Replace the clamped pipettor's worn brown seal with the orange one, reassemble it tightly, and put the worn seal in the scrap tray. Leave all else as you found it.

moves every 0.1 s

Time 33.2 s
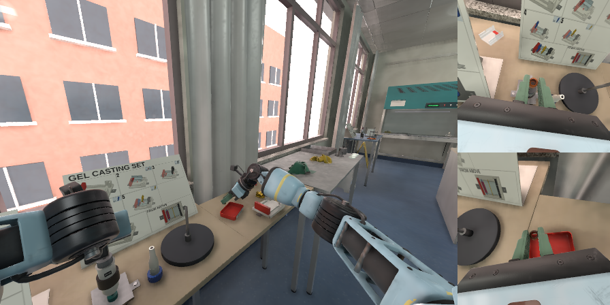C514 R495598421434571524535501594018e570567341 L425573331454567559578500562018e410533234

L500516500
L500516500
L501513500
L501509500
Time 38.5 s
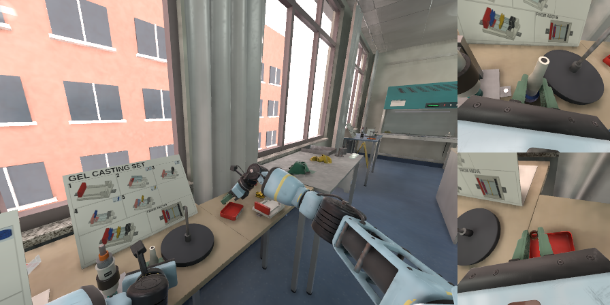C514 R495598421434571524535501594018e570567341 L444608349465547581592500540024e422556246

L500497500
L499493500500499500500
L499484500500498500500
L499476499500497500500
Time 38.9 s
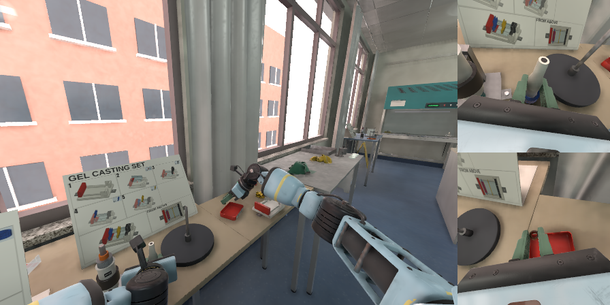C514 R495598421434571524535501594018e570567341 L444605349464547581591500541024e421554246

L497466497500494500500
L495460496500491500500e504474500
L493457494500489500500
L492456492500488500500
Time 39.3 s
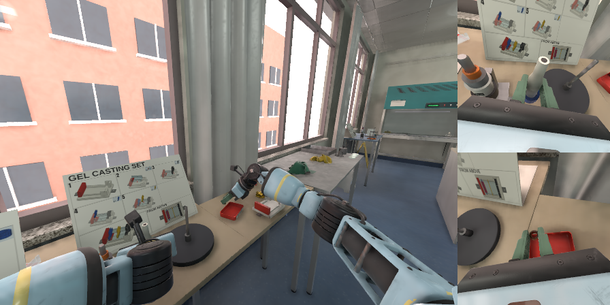C514 R495598421434571524535501594018e570567341 L442588347454547576586500552024e423545246

L489457490500486500500
L488459489500485500500
L488464488500487500500
L489471489500489501500
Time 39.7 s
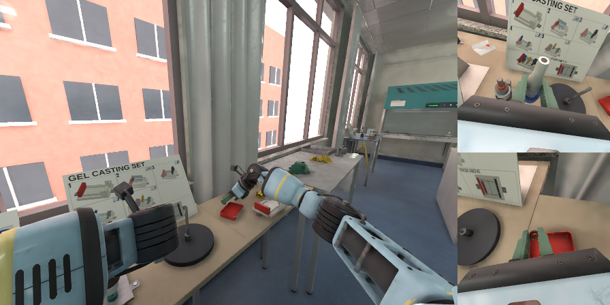C514 R495598421434571524535501594018e570567341 L437569342439547564572500569024e425536246

L490479490500491501500
L493486492500493500500
L495492495500496500500
L497495497501498500500
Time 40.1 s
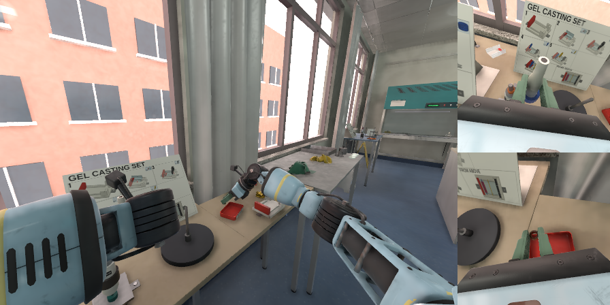C514 R495598421434571524535501594018e570567341 L434563339434547558566500575024e426532245

hold
L500499500500499500500
hold
hold
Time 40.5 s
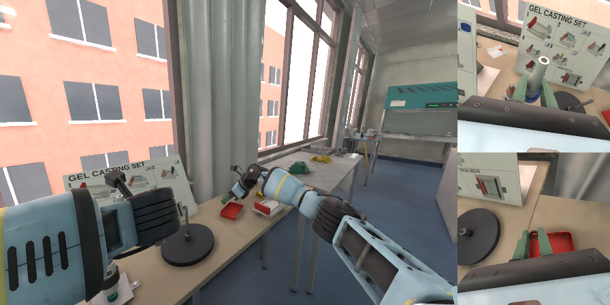C514 R495598421434571524535501594018e570567341 L434563339433547558565500576024e426532245

hold
L495500497e496497497
L490500494e491494493
L484499491e486496491
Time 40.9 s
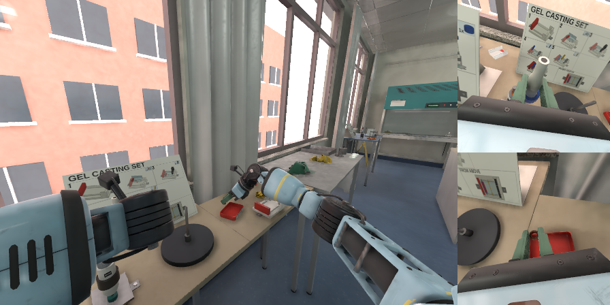C514 R495598421434571524535501594018e570567341 L431563337433546558565500576024e424531244

L480500490e483498489
L480501490
L484502491
L490505494
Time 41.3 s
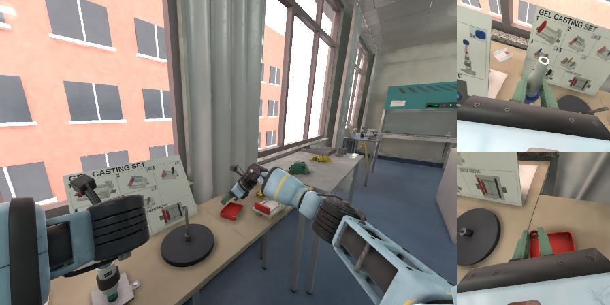C514 R495598421434571524535501594018e570567341 L424564333433547558565500576024e417531239

L496509498
L499513500
L500514500
L500512500
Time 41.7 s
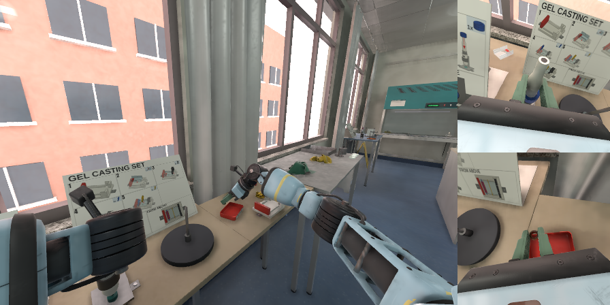C514 R495598421434571524535501594018e570567341 L423569333433547558565500576024e416533239

L500509500
L500505500
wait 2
L500500500
L500502500
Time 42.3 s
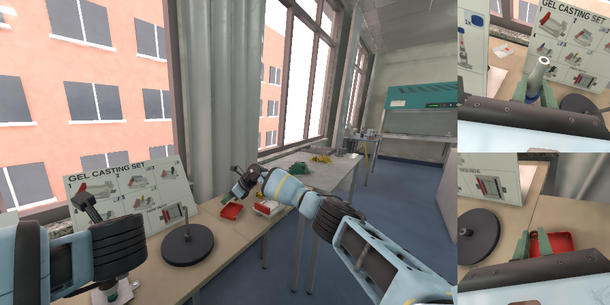C514 R495598421434571524535501594018e570567341 L423571333433547558565500576024e416535239

L501504500
L501505500
L500505500
L500505500
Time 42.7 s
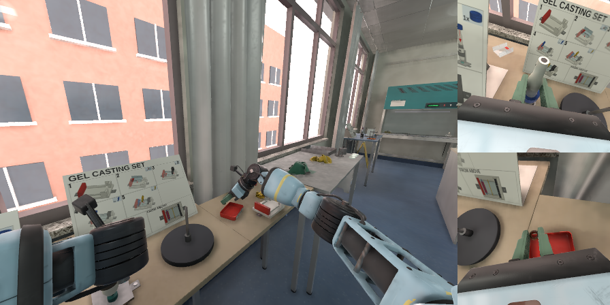C514 R495598421434571524535501594018e570567341 L423573333433547558565500576024e416536240

L500505500
L500505500
L500505500
L500505500
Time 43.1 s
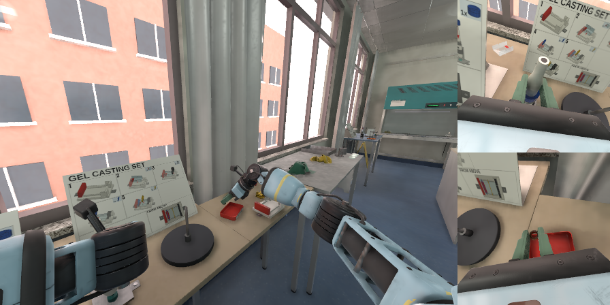C514 R495598421434571524535501594018e570567341 L423575333433547558565500576024e416537240

L500505500
L500500500
hold
hold
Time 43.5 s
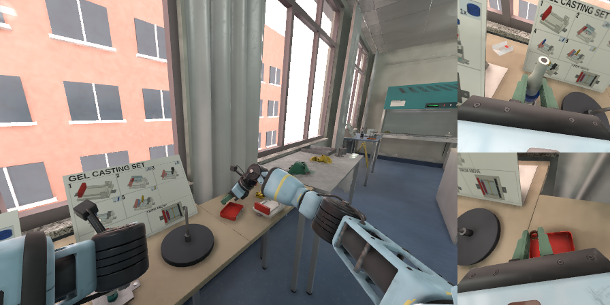C514 R495598421434571524535501594018e570567341 L423575333433547558565500576024e416537240

hold
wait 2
L500500500500500500523
hold
hold
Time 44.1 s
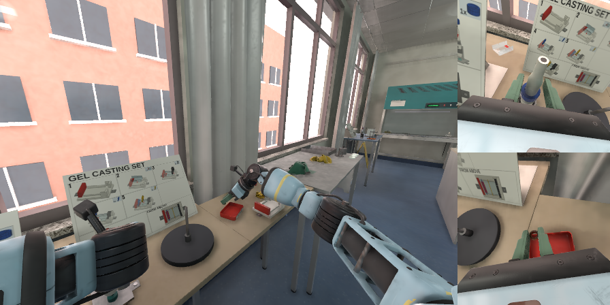C514 R495598421434571524535501594018e570567341 L423575333433547558565500576047e416537240

hold
L500501500500500501500
L501505499503501504500
L503509498505501507500
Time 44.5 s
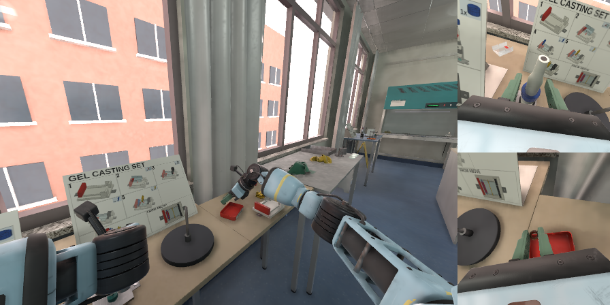C514 R495598421434571524535501594018e570567341 L423576333432544559566500575047e415538240

L503511497507500509500
L504512497509500510500e507504506
L504511497508500508500e509499506
L502507498505500506494e508498505
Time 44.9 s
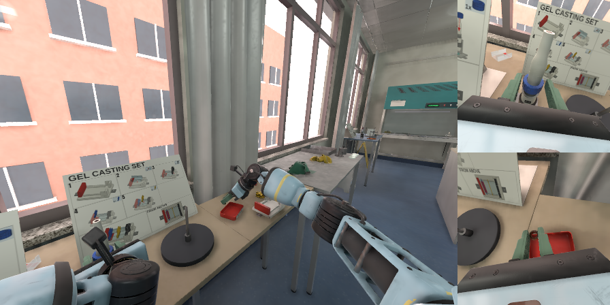C514 R495598421434571524535501594018e570567341 L425581331428529563566501575047e418539242

L501504502e506500504
L497503507501500501500e505502504
L483503520
L471504529
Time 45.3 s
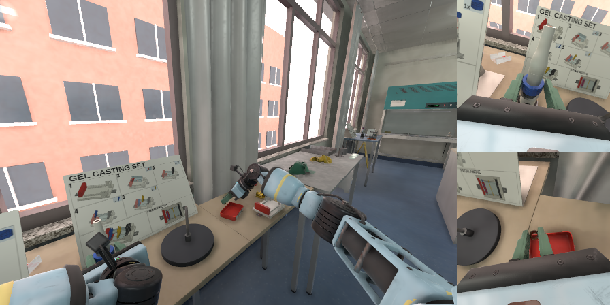C513 R495598421434571524535500594018e570567342 L421582335426523563565500576042e420540244

L475504517
L491502497
L513500478
Re500499500 L528500470e499491498
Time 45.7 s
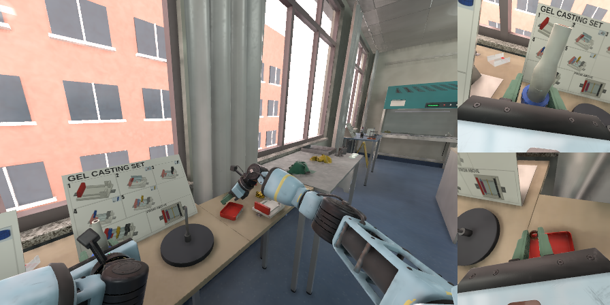C514 R495598421434571524535501594018e570567341 L417583337427524564566500575044e418541242

L524499483
L510499504
L487501523
L472502530
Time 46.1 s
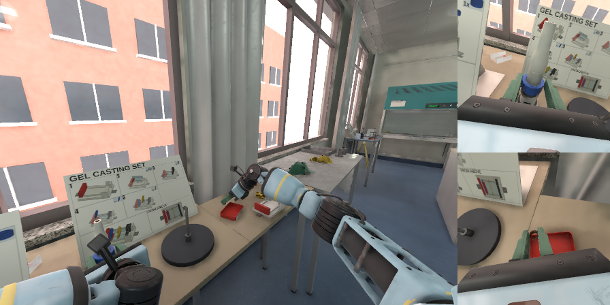C513 R495598421434571524535500594018e570567342 L421583335426524563565500576044e420541245

L477501517
L491500496
L512500477e493491494
Re500500500 L528500470e500490498
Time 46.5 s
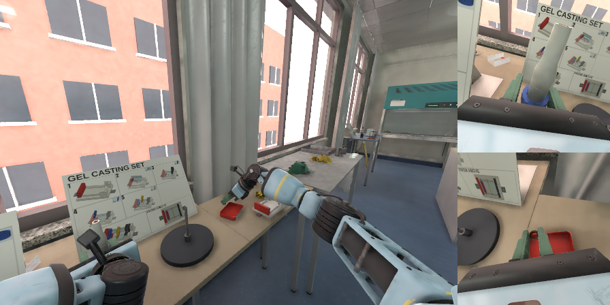C514 R495599421434571524535501594018e570567341 L418584335427524564566500575043e417541242

L524499483
L509499504
L487500523
L472502530
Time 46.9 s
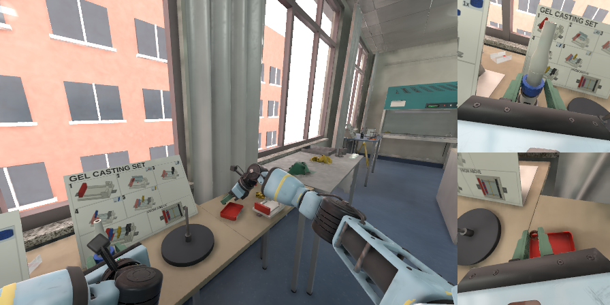C513 R495598421434571524535500594018e570567342 L423583334426524563565501576044e420541244

L477501517
L491500496
L512500477e493491494
Re500500500 L528500470e500490498
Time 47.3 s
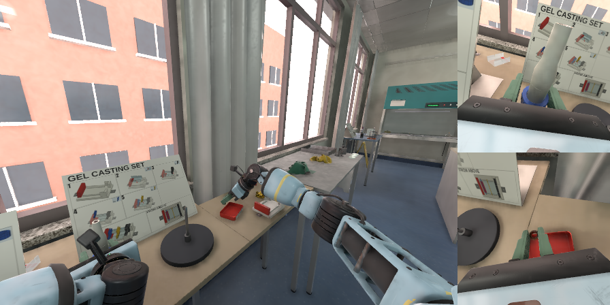C514 R495599421434571524535501594018e570567341 L418584335427524564566500575044e418541242

L524500483
L509499504
L487500523
L472501530
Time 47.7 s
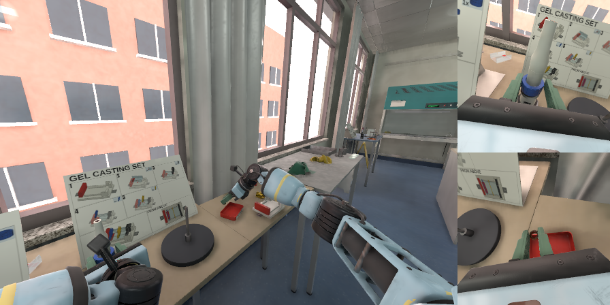C513 R495598421434571524535500594018e570567342 L421584335426524563565500576043e420541244

L477500517
L491499496
L513500477e493491494
Re500500500 L527501468e499490497
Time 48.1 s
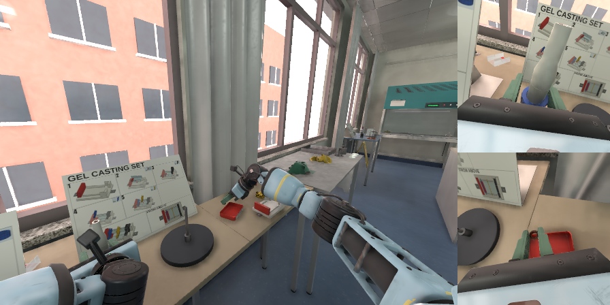C514 R495598421434571524535501594018e570567341 L418584335427524564566500575044e418541242

L520501476
L505500489
hold
hold
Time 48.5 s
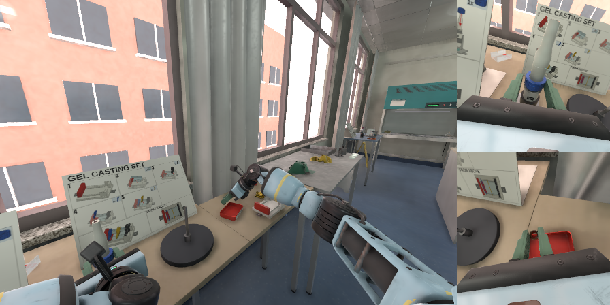C514 R495598421434571524535501594018e570566341 L424584330428524565567500575044e418539242

L496500497
hold
hold
L500500503
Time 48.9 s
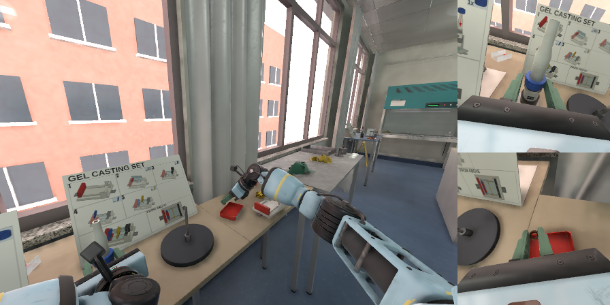C514 R495598421434571524535501594018e569567341 L425584330428524565567500575043e418539242

L503500509
L498500513
L491500513
L489500505
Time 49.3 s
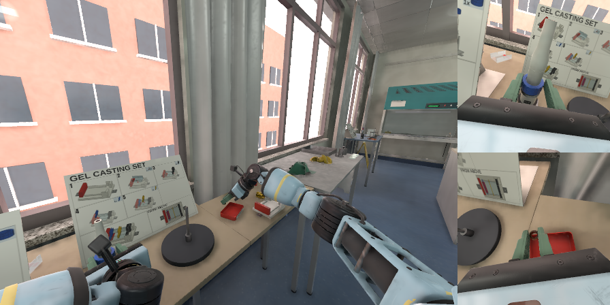C513 R495598421434571524535500594018e570567342 L424584333426524563565500576043e420541244

L490501496
L499501489
L508500487
L512500494
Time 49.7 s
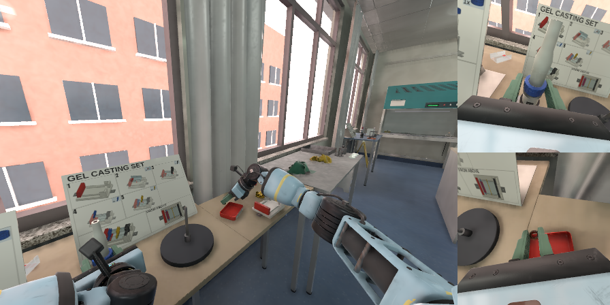C514 R495598421434571524535501594018e570566341 L423584331427524564566500575044e418540242

L511500503
L501499510
L492499513
L488500507e496497498
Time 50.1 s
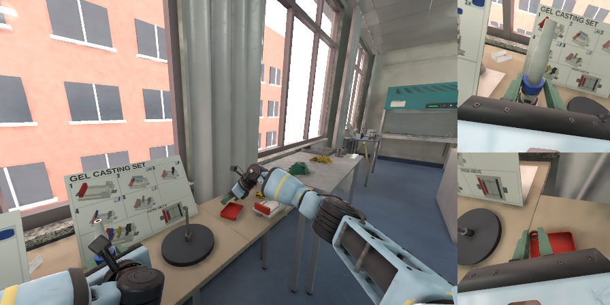C513 R495598421434571524535500594018e570567342 L424584333426524563565500576043e420541245

L488501498
L497501491
L505501489
L508500492
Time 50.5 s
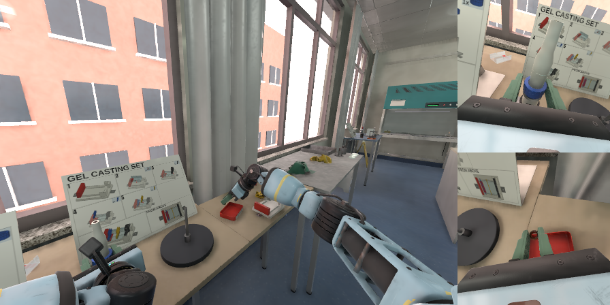C514 R495599421434571524535501594018e570567341 L421584332427524564566500575044e418540242

L508500496
L506500498499500500460
L503500499499500500460
L500500501500500500460
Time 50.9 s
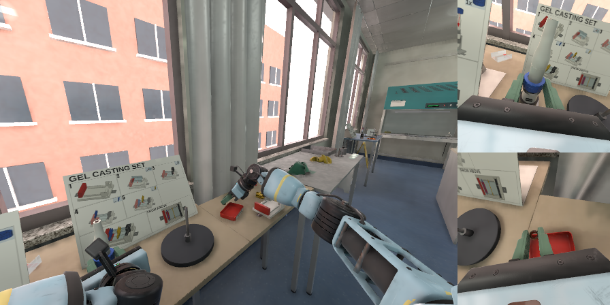C514 R495598421434571524535501594018e570567341 L424584332427524563565501576039e419540243

L500500500
hold
hold
L500500500500502500500
L500500500500505500500
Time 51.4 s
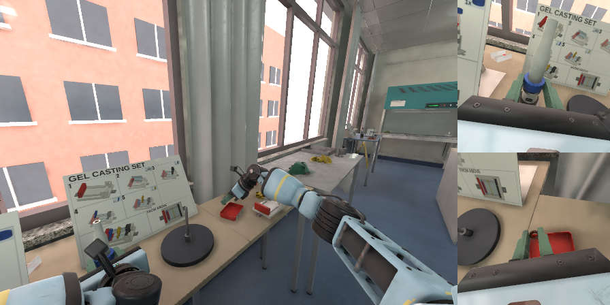C514 R495598421434571524535501594018e570567341 L424584331427524564566501575039e419540243

L500500500500507500500
L500500500500499500500
hold
hold
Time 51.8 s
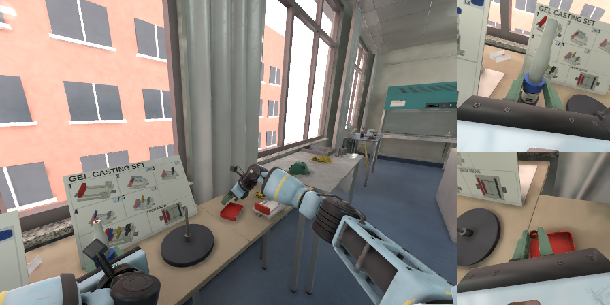C514 R495598421434571524535501594018e570567341 L424584332428524565567500574038e418540243

hold
hold
R503503502 L500500499500500500512
R506506505501500500500
R510512509
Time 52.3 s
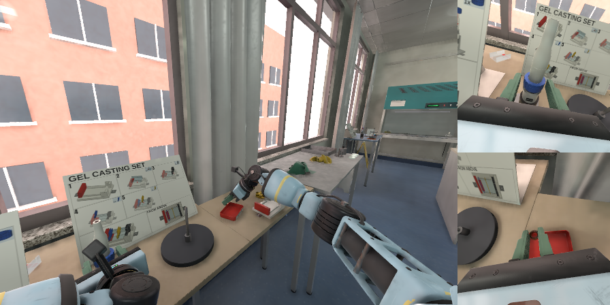C514 R496600422434571524535500594018e570567341 L424584331428524565567500574050e418540243

R513517512 L502499499
R513521512 L506498495
R511521509 L512496490
R506518505 L517491485e508483501
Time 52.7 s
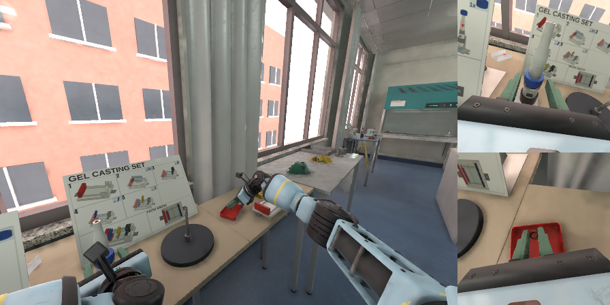C514 R501608427434571524534500594018e566570341 L427583329428524565567500574050e418540242

R503513503 L521485481e511474500
R501508501 L522477479500499500500e511472498
R501504501 L522475480e513468496
R500501500 L517478485e511474496
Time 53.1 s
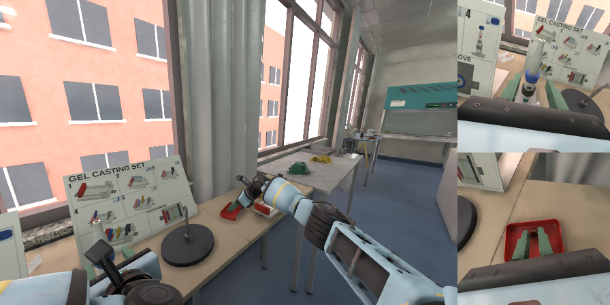C514 R502612428434571524535500594018e564571341 L437573320428524565567500574050e423527242

R500500500 L511485491e506485497
L504493496
L501497499
hold
L500500500
